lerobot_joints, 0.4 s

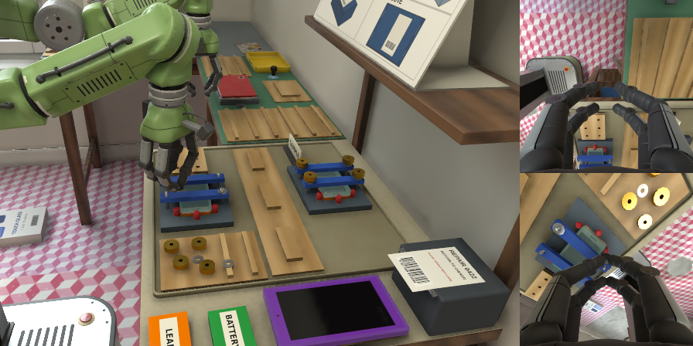R joints -6 -40 90 62 120 151 -101, 412 -152 93, -3 3 -100, -70 -72 0, 3, tips 18 -9 146, 18 10 147, -18 6 146, -18 -6 146. L joints 3 -15 83 47 117 152 -68, 500 217 121, 0 0 -100, 100 -4 0, 21, tips 19 19 147, 18 -18 146, -18 -18 146, -18 18 146. Torso joints 688. Base. Camera 409 -824 512, 21 83 -52, 98 -21 5
{"right_j1.pos": -6.3, "right_j2.pos": -39.9, "right_j3.pos": 90.1, "right_j4.pos": 61.9, "right_j5.pos": 119.8, "right_j6.pos": 150.7, "right_j7.pos": -101.1, "right_grip.pos": 2, "right_thumb_x.pos": 18.1, "right_thumb_y.pos": -9.1, "right_thumb_z.pos": 146.4, "right_index_x.pos": 18.4, "right_index_y.pos": 10.0, "right_index_z.pos": 146.5, "right_middle_x.pos": -18.4, "right_middle_y.pos": 5.7, "right_middle_z.pos": 145.5, "right_ring_x.pos": -18.4, "right_ring_y.pos": -6.4, "right_ring_z.pos": 145.7, "left_j1.pos": 2.6, "left_j2.pos": -15.1, "left_j3.pos": 82.7, "left_j4.pos": 46.9, "left_j5.pos": 116.7, "left_j6.pos": 151.8, "left_j7.pos": -68.2, "left_grip.pos": 16, "left_thumb_x.pos": 18.9, "left_thumb_y.pos": 18.8, "left_thumb_z.pos": 146.6, "left_index_x.pos": 18.4, "left_index_y.pos": -17.9, "left_index_z.pos": 146.3, "left_middle_x.pos": -18.4, "left_middle_y.pos": -18.3, "left_middle_z.pos": 146.3, "left_ring_x.pos": -18.4, "left_ring_y.pos": 18.1, "left_ring_z.pos": 146.1, "t1.pos": 688.4, "forward.pos": 0.0, "left.pos": 0.0, "turn_left.pos": 0.0}

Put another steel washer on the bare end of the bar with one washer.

{"right_j1.pos": -11.0, "right_j2.pos": -42.3, "right_j3.pos": 85.3, "right_j4.pos": 68.2, "right_j5.pos": 121.8, "right_j6.pos": 149.1, "right_j7.pos": -94.8, "right_grip.pos": 0, "right_thumb_x.pos": 18.1, "right_thumb_y.pos": -3.7, "right_thumb_z.pos": 143.9, "right_index_x.pos": 18.4, "right_index_y.pos": 1.3, "right_index_z.pos": 143.0, "right_middle_x.pos": -18.4, "right_middle_y.pos": -0.4, "right_middle_z.pos": 142.7, "right_ring_x.pos": -18.4, "right_ring_y.pos": -0.3, "right_ring_z.pos": 142.9, "left_j1.pos": 2.7, "left_j2.pos": -15.0, "left_j3.pos": 82.6, "left_j4.pos": 47.0, "left_j5.pos": 116.8, "left_j6.pos": 151.7, "left_j7.pos": -68.1, "left_grip.pos": 16, "left_thumb_x.pos": 18.9, "left_thumb_y.pos": 18.9, "left_thumb_z.pos": 146.6, "left_index_x.pos": 18.4, "left_index_y.pos": -18.2, "left_index_z.pos": 146.4, "left_middle_x.pos": -18.4, "left_middle_y.pos": -17.9, "left_middle_z.pos": 146.4, "left_ring_x.pos": -18.4, "left_ring_y.pos": 18.4, "left_ring_z.pos": 146.1, "t1.pos": 688.5, "forward.pos": 0.0, "left.pos": 0.0, "turn_left.pos": 0.0}
